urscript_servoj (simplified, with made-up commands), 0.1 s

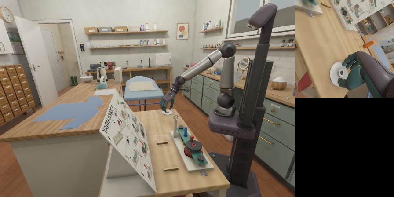R joints -41 8 -30 119 52 35 -91, 443 172 32, 13 -6 -99, 46 89 0, 40, tips 15 19 124, 21 74 126, 4 74 126, -13 75 121, -28 76 109. Torso joints 498. Base. Camera 132 1104 469, 43 -84 -33, -90 -44 -4
servoj([-0.7210, 0.1318, -0.5181, 2.0691, 0.9068, 0.6073, -1.5938])
rq_move(149)
set_thumb([0.015, 0.019, 0.124])
set_index([0.021, 0.074, 0.126])
set_middle([0.004, 0.074, 0.126])
set_ring([-0.013, 0.075, 0.121])
set_little([-0.028, 0.076, 0.109])
set_torso([0.498])
set_base([0.000, 0.000, 0.0000])

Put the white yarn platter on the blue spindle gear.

servoj([-0.7090, 0.1506, -0.5083, 2.0833, 0.9542, 0.5923, -1.6447])
rq_move(160)
set_thumb([0.015, 0.020, 0.124])
set_index([0.021, 0.073, 0.126])
set_middle([0.004, 0.072, 0.125])
set_ring([-0.013, 0.074, 0.121])
set_base([0.000, 0.000, -0.0005])
